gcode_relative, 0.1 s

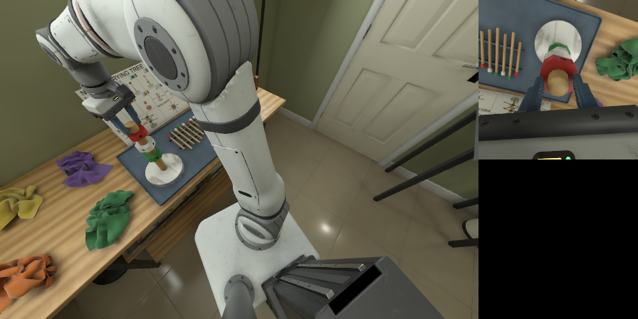R 483 247 302, 0 0 -100, -67 74 0, 42. Base. Camera -14 117 673, 48 -26 -84, -47 -88 0

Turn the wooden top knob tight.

G91 G1 X0.0 Y0.0 Z0.0 A0.0 B0.0 C0.3 S2.4
